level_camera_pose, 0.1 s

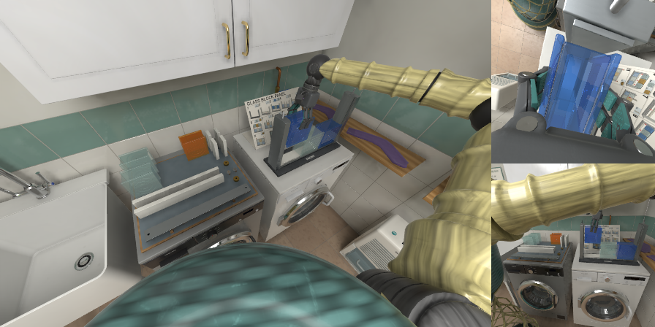R 246 450 670, -14 99 -8, -50 0 87, 80. Base. Head -8 48. Camera 1592, 0 75 67, 100 0 0
R561612417486599492450500587080 B500500500 E500500

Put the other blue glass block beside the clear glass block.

R560615418486599492451500587070
